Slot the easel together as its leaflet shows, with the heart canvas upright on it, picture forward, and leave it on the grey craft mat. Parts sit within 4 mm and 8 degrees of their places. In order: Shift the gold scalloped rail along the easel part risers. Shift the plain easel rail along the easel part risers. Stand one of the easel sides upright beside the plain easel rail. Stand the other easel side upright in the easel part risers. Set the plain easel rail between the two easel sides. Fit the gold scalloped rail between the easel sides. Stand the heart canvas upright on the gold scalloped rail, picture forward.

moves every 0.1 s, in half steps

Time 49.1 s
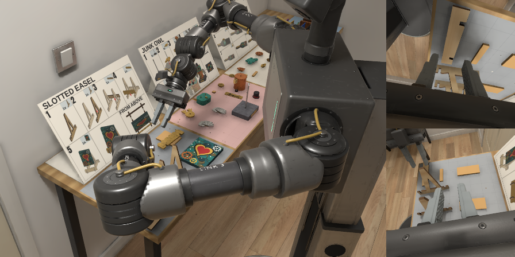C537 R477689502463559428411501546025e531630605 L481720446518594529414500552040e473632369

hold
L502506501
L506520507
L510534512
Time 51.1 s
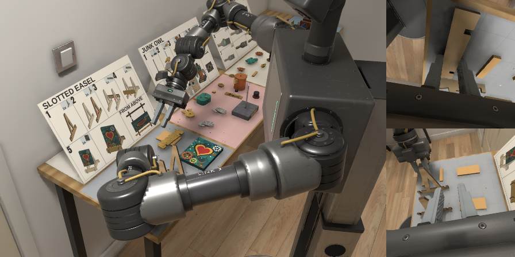C537 R477689502463558428411500546025e531630605 L483732449517594529414500551025e473641373

L500482500
L500464500500498500500
L495452497504488499500
L490452495506476498500
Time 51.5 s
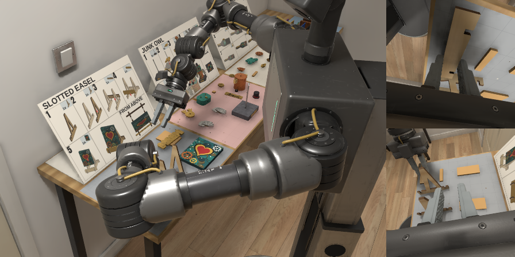C537 R477690502463558428411500546025e531630605 L483726449516594530412500548025e473638371

L487466491510468497500e510484455
L487480491510464497500e513496452
L484488490511460497500
L483488491511460497500
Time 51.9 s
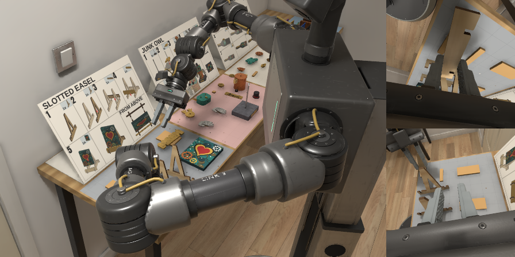C537 R477689502463558428411500546025e531630605 L480721447509591539403499525025e475637362

L484488490510462497500
L484488488510462497500
L484488490511460497500
L482488489513460496500
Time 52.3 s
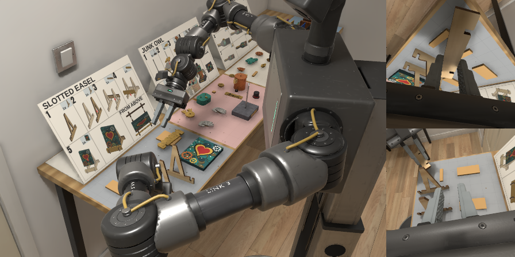C537 R477689502463558428411500546025e531630605 L477719445499588547400501497025e479639353

L484488488513462494500
R501500496500502500500 L484488488513462494500
R496498472498508499500 L484488490515462493500
R491496444494518495500 L484488488515464493500e523508464
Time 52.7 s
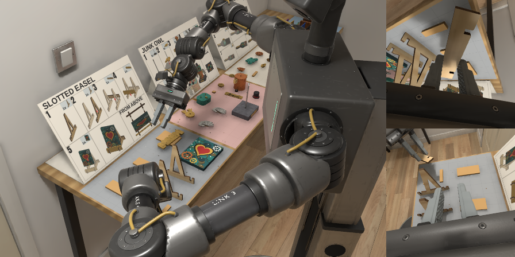C537 R477689500462558428412501548025e529631604 L473716443489584554405506470025e484642345

R487496416493528492500 L482486489517464493500e523508466
R486494398491534490500 L481486487519464492500e526510467
R485494388491536490500 L483486486519466492500
R487494387489538491500 L484486488520466492500
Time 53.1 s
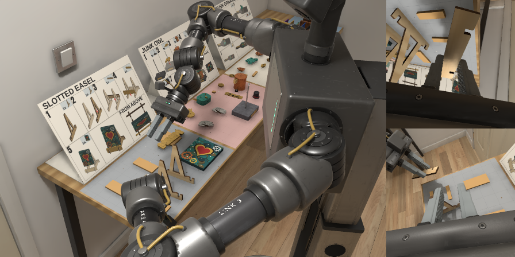C537 R474688480450557434425510565025e511634589 L470713441479578559416516449025e489644338

R487494389489538491500e386486357 L484488488520466492500
R486494391489536491500e391450332 L484486488520466492500
R485494396491534490500e402416308 L486486488520470492500
R488496403493534490500e428406288 L488488489520472492500
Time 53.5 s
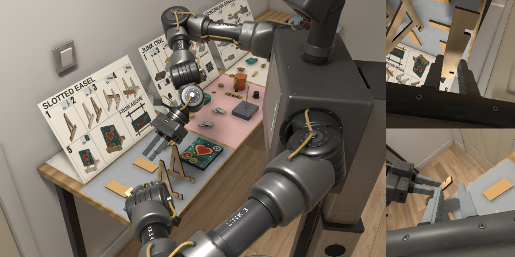C537 R471688458439556444445520581025e489626556 L466711438469571564431530434025e494648332

R490496417493530492500e455422303 L486486489522472491500
R493496435494524493500e479440335 L486486489524470489500
R493498464497516497500e498460396 L484486490524472489500
R495498489e499480448 L484486490526472490500
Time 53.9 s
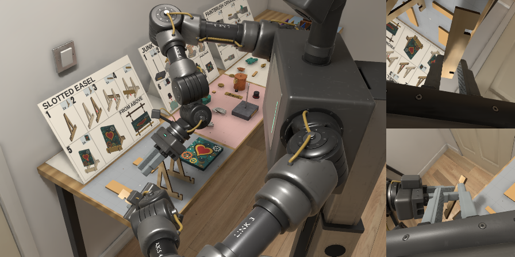C537 R469687444433556452459526588025e483614524 L463708436461563567448546428025e500651327

Re502492487 L484486490528472489500
L484486490528472488500
L484484488528472488500
L483486486529474487500
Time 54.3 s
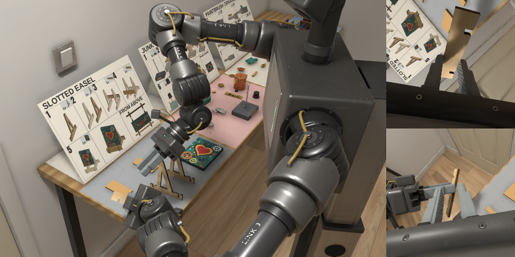C537 R469687444432556453460526588025e483613522 L460705434452553570468563430025e506654323

L486486488530476489500
L484484488530476489500
L486484488532478488500
L484486488532478488500
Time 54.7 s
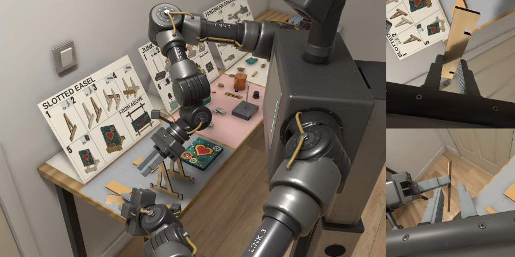C537 R469687444432557453460526588025e483613522 L457702431445542572485580441025e512658321

L485486486532478488500
L485486486533478486500
L485484486534478488500
L484484488532478488500e512514498
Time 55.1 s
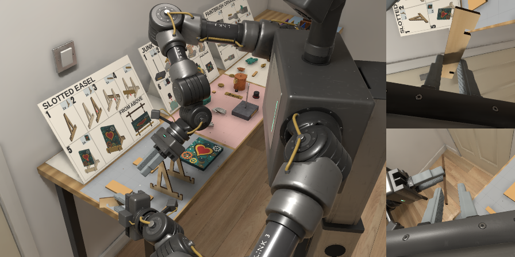C537 R469687444432557453460526588025e483613523 L453699428437531571501592460025e516662319

L486488489526482490500
L491492492520486492500
L494496495513492496500
L498498499506496498500
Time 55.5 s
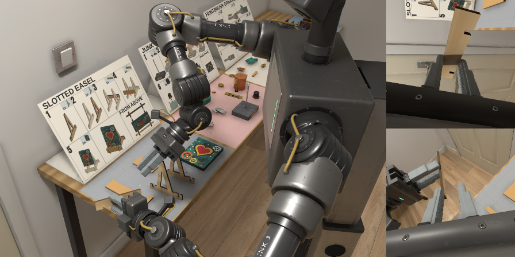C537 R469687444432557453460526588025e483613523 L451697426431525569510596475025e517664320

L499498498
hold
hold
R507510489
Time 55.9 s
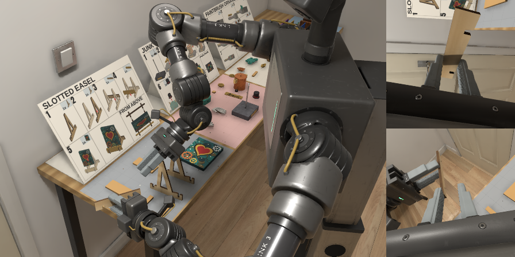C537 R469687444432557453460526588025e483613523 L451697426431524568511597476025e518664320

R512522478500498500500
R512534465501498502500 L500500500
R507538462
R496534466
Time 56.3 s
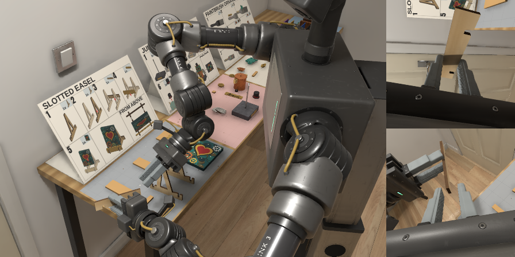C537 R471693438432556452459525588025e483619516 L451697426431525568510596476025e517664320

R484528476
R481518485
R487512491498498501500
R492504494
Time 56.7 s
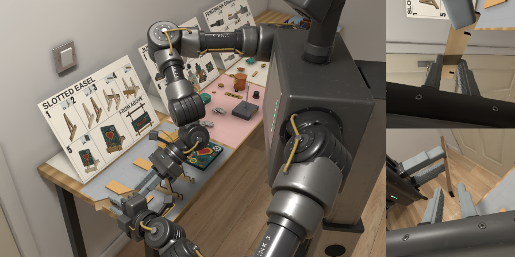C537 R467697434432556452459525588025e482624516 L451697426431525568510596476025e517664320

R498502499
hold
R502500501500500500476
hold
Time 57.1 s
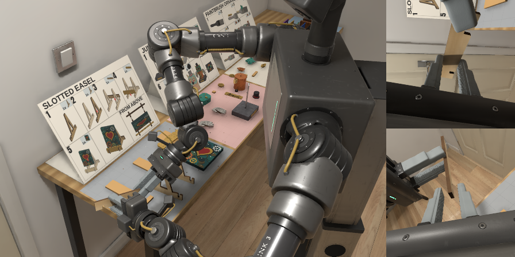C537 R467698434432556452459526587025e482624517 L451697426431524568510596476025e517664320

R500498500
hold
hold
R500500500
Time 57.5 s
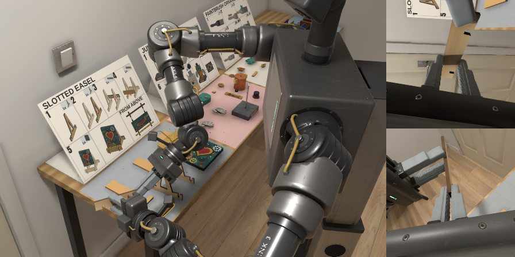C537 R467697434432556452459526587005e482624516 L451697426431524568510596476025e517664320

hold
hold
L501500502500500500517
hold
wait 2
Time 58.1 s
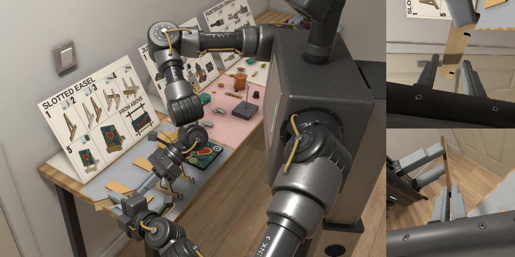C537 R467697434432556452459526587005e482624516 L451697426431524568510597476042e517664320

hold
hold
L508496491
L521492479
R497500518502496501500 L532484476495504506500
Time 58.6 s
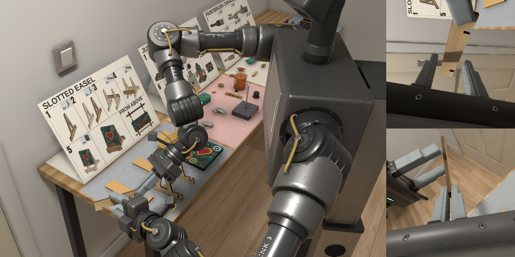C537 R467698434432556452459526587005e482624516 L453697424431525568511596476042e519663318

R492500550505488503500 L537472483489510514497
R487500583507482502500 L529466498483514520500
R484498605506478505500e517500660 L515466516480516523500
R480498615506474505500e535524684 L506468527478518525500
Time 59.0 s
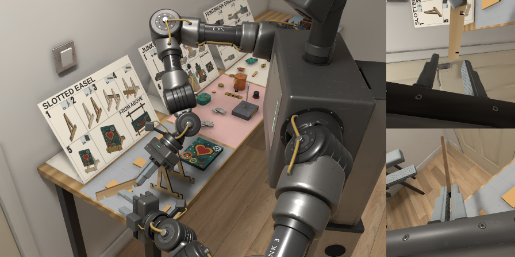C537 R465698448436557448450520584005e483621537 L459691423434524571496594466039e522658314

R480498615506472507500e554538686 L504468528476518526500e490494501
R484498612508472506500e567534668 L504470526476518526500e478482504
R488502612509474508500e573514645 L505470524478518525500
R502512610509472508500e580518628 L506468525478518525500
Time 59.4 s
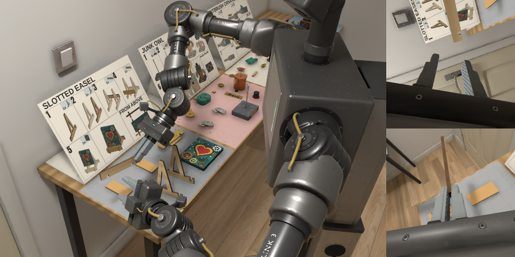C537 R461698471445558440434513574005e496626571 L459684428439524576474585453039e518655315

R521528604509470508500e587534616 L506470525478520525500
R546544591509470508500e583540594 L504470526476520526500
R568554567507470508500e576548573 L504470526478518525500
R581564549507472508500e574562559 L504470526478518525500
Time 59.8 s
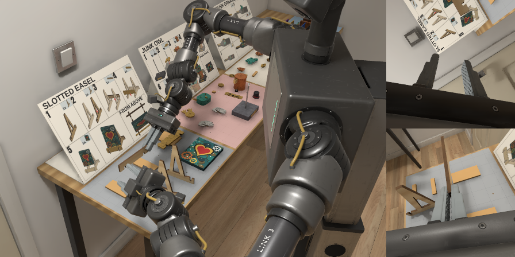C537 R470706490455559433419505559005e513634591 L460678434445525580453570446039e514652317

R587568539504474507500e566556545 L503470524478518525500
R573570528504478505500e551548531 L503474522480516523500
R549572517501486504500e538556514 L503482518484512517500
R523556508501494502500e525548505 L501488510490508509500
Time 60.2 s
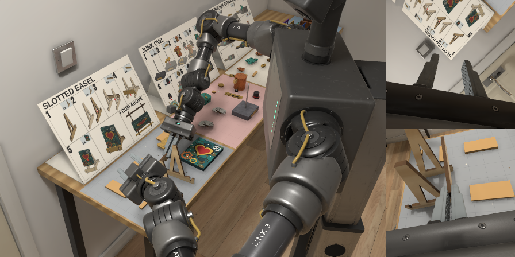C537 R484720496463559428411500546005e524646598 L461673438450528582437553443039e509648319

R507528504e513526500
L500498500
hold
hold
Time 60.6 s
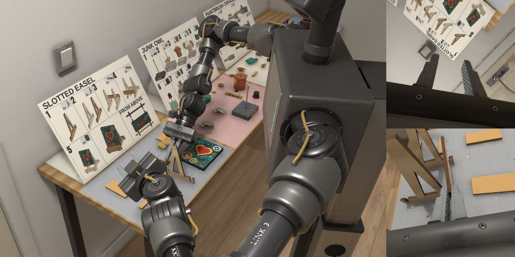C537 R485724496463559428411500545005e526649598 L461672439451529582435551443039e508647319

R499504498
R499510498
R499512498
R499514498
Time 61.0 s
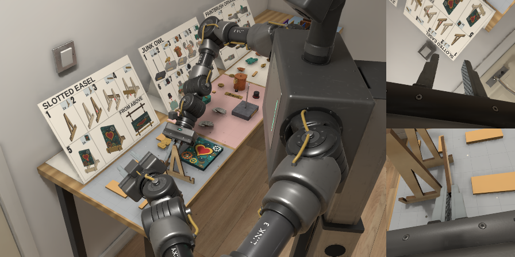C537 R485725496463559428411500545005e525650597 L461672439451529582436551443039e508647319

R500516500
R500518500
R500518500
R500518500
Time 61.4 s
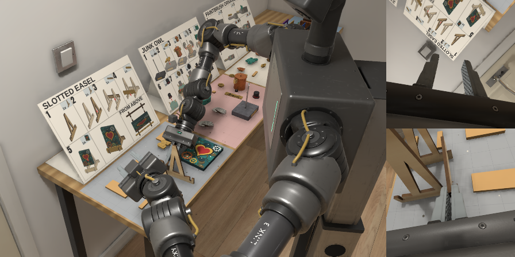C537 R485729496463559428411500545005e525652596 L461672439451529582436551443039e508647319

R500512500
hold
hold
hold
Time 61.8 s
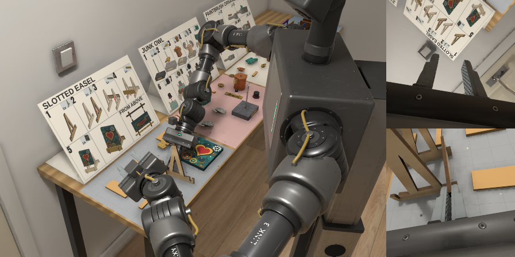C537 R485730496463559428411500545005e525653596 L461672439451529582436551443039e508647319

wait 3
R501502502
R501506502
R500508500
R502508499
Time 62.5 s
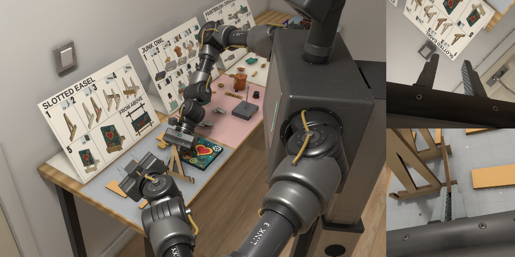C537 R485731496463559428411500545005e525654596 L461672439451529582436551443039e508647319

hold
R500502500500500500514
R500500500502500499513
hold
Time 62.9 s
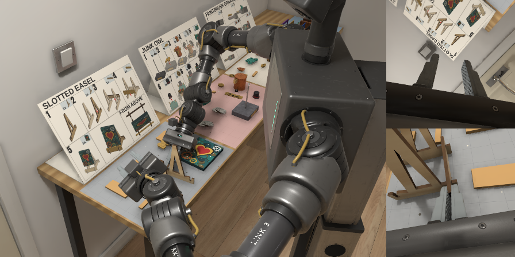C537 R485732496463559428411500545006e525654596 L461672439451529582436551443039e508647319

hold
hold
R500500500
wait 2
R505494509 L507504508496504507485
R510482518 L515510521492510515500
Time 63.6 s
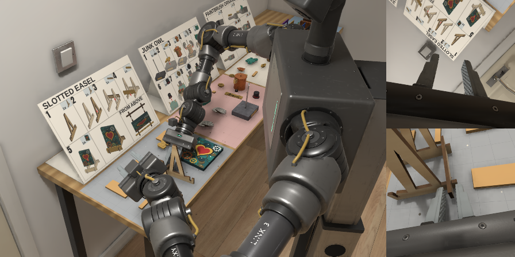C537 R485732496463559428411500545018e525654596 L461672439451529582434550443039e508647319

R513456529 L522514533488516522500
R514436540502500499532 L524514539485518527500
R511444557512504492500 L527516540483518528500
R506466575524508484500e521426529 L527516540483518528500
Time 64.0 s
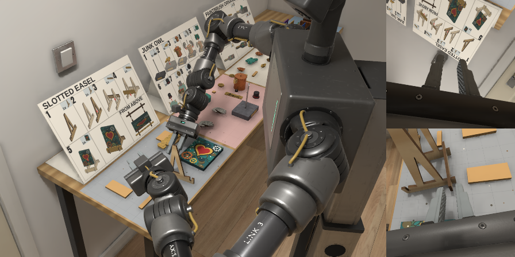C537 R488721505464562431411500546020e532644603 L466676447456529585420531448024e504652324

R500488584530510481500e510430518 L527518540486520529500
R499498586532510480500e510446514 L526518538486520529500
R499502586533510479500e509460510 L526518538483520528500
R499502588533510479500e501462502 L527518540483520528500
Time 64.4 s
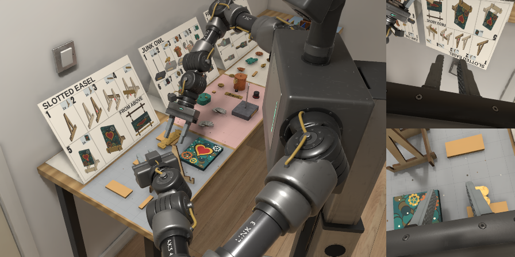C537 R488720522469580448415501553050e535633607 L472679455462530588410508458024e500656330

R501502587533510479500e492458500 L527518540483520528500
R501502585532510480500e486458496 L529520539483520528500
R500502569526510484500e487468491 L526518538484518530500
R499500551521506487500 L524518539484518530500
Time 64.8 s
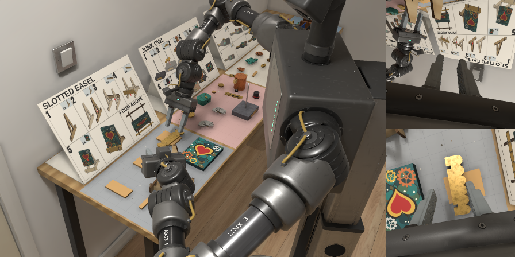C537 R488720538477592468419500559050e534625606 L477683463468533589405485471024e496660337

R502502527 L522514531488516522500
R498500509506502498500 L515510523492510515500
L509506510494506508500
R499500498500500500500
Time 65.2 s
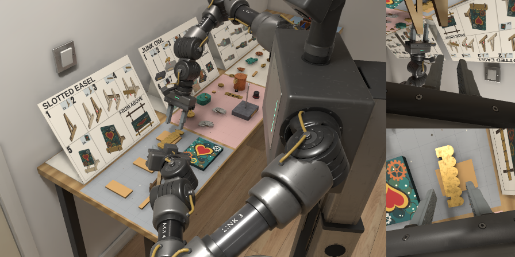C537 R489720542479594473420499560050e532624606 L480686468471535589406471481024e493662341

L499498498500500500500
L500500500
hold
hold
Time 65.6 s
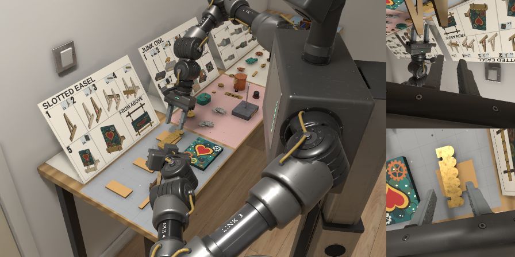C537 R488720542479594473420500560050e532624606 L480686468471535589406471481024e493662341

R499512496
R495528491
R490542486
R488548487
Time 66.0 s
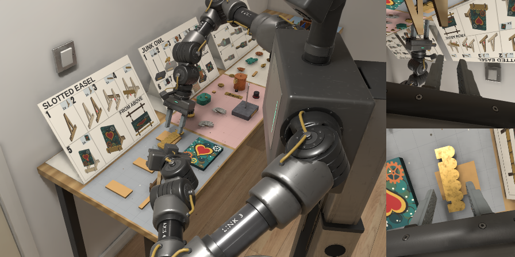C537 R488725540480594473420500560050e530627604 L480686468471535589406471481024e493662341

R491540490
R496528495
R500516500
R502512499
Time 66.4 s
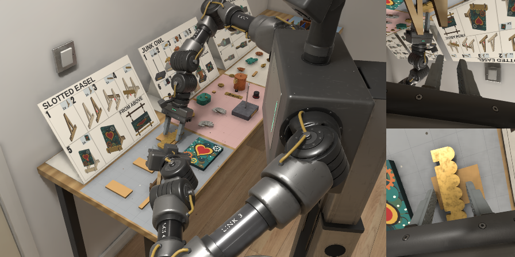C537 R486732539480594473420500560050e527631602 L480686468471535589406471481024e493662341

R500506500
hold
hold
R500500500500502500460
R500500500500502500460
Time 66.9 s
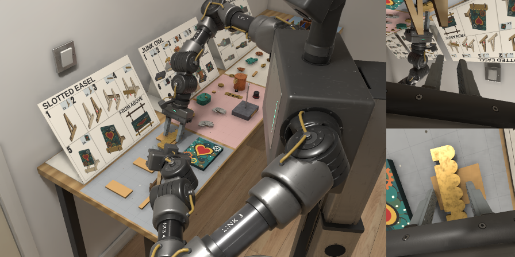C537 R486732539479594473420500560050e527632602 L480686468471535589406471481024e493662341

R500500500500500500460
R498500501500500500460
hold
hold
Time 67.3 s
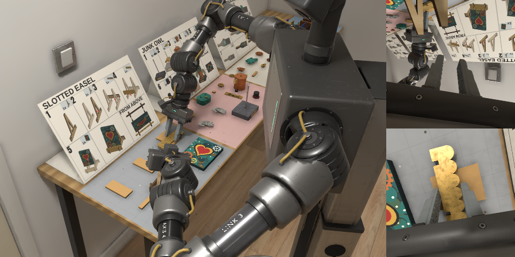C537 R486732539480594473420500561034e527632602 L480686468471535589406471481024e493662341

hold
hold
R502482499 L495500504498508507500
R499462496501498502500 L488500508496516514500
R487444485498492509500 L483502513491522519500
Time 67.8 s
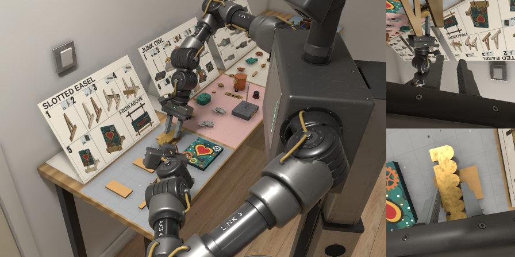C537 R486727538479594473420499560034e528630603 L479686469475535590407465488024e492661342

R476436470499486517500e498468499 L482502516490526524500
R466440456499480523500 L480502517491528526500
R459446448499476530500 L477504515491530526500
R455450442497476532500 L477504515489530526500
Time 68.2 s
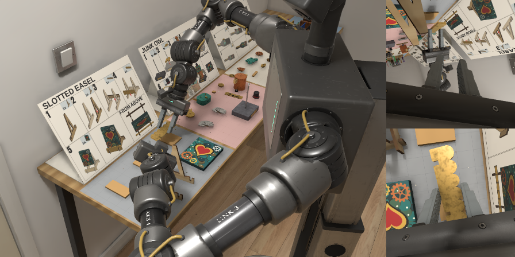C537 R479715529467589468413484547034e526625602 L474686472487538592415448509024e488656345

R457450442495476533500 L480504517491530526500e474466525
R457450442495474533500 L480504517492530528500
R457450442497474532500 L477502515494530527500
R457450442497474532500 L477502515494530527500
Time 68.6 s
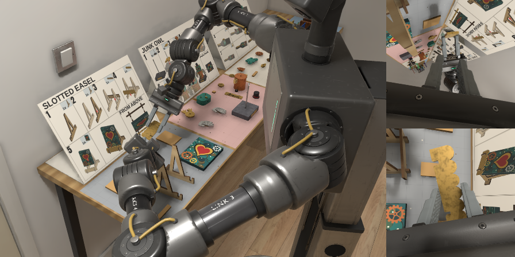C537 R470705518454579459412465532034e524625600 L470687476499541591430434529024e483650350

R460452443497476530500 L477502515495530526500
R467460454497480524500 L479504515497530526500
R478472469497486518500e490498495 L480504517497532526500
R489484485 L479504515497532526500
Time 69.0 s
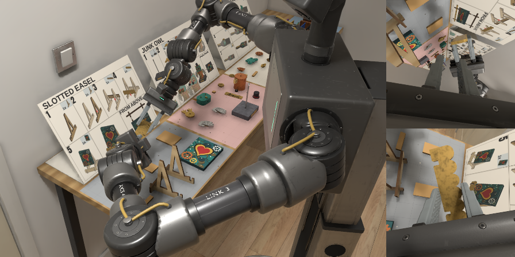C537 R464699510449571452415453522034e521626598 L466688478510544589449425542024e479646357

R496494495499498504500 L477502515500532527500
L477502515501530525500
L479504515503532524500
L479502515503532524500
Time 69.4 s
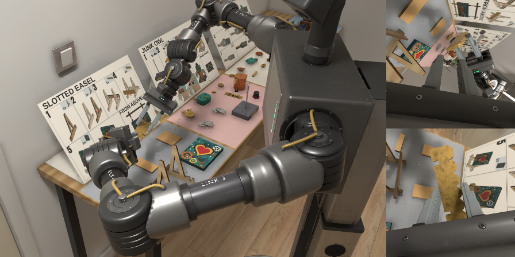C537 R463698509448570451415451522034e521625598 L461689482523546586478417551024e475641365

L479504515503532524500
L477502515505532524500
L479504515507532523500
L479502515509532524500
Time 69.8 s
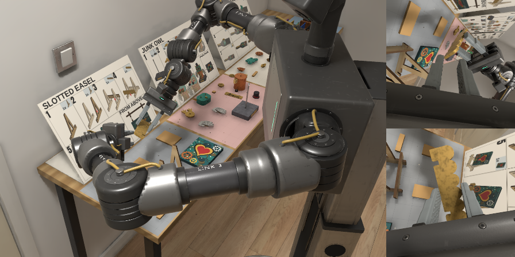C537 R463698509448570451415451522034e521625598 L457689485535547581504413549024e472637376

L479502515509532524500
L477502513509532522500
L477504513511532522500
L477502515511532522500
